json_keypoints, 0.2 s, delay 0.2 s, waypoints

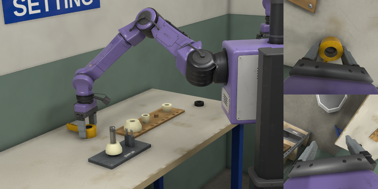R 351 -77 283, 0 0 -100, 0 100 0, 94. L 302 660 19, 0 0 -100, -89 45 0, 69. Base. Camera -1397 468 697, 95 -2 -30, -3 -100 -4
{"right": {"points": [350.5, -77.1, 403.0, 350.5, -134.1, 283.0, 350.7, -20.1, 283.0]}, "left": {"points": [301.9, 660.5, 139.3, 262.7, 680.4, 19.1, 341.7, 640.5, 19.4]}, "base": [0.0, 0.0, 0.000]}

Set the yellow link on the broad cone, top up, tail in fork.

{"right": {"points": [351.2, -77.0, 402.3, 351.3, -134.0, 282.3, 351.4, -20.0, 282.3]}, "left": {"points": [301.9, 660.3, 169.3, 267.2, 678.2, 49.2, 337.3, 642.7, 49.3]}}
